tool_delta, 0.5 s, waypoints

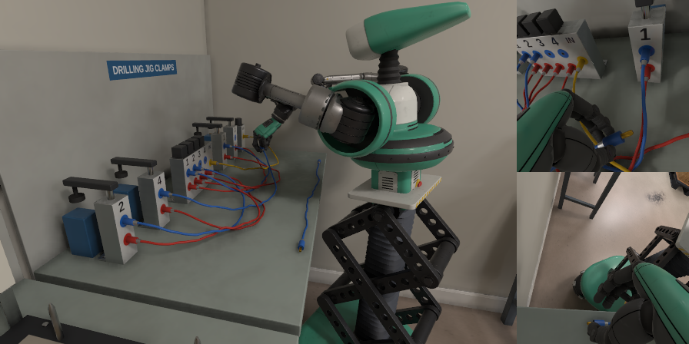R 318 304 1390, -16 97 21, 75 25 -61, 25, tips 15 27 124, 23 66 125, 6 67 125, -10 40 66, -21 39 59. L 15 345 1199, -2 96 27, 91 -9 39, 8, tips 15 -34 124, 23 -58 126, 7 -57 125, -10 -43 56, -22 -42 51. Base. Camera 1310, 0 35 94, 100 0 0

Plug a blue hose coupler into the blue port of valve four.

R500500500500500500501t500500500i500500500m500500500r500500500l499500500 L478441472500512459492t504471488i497517493m499513494r500500500l500500500 B500500500
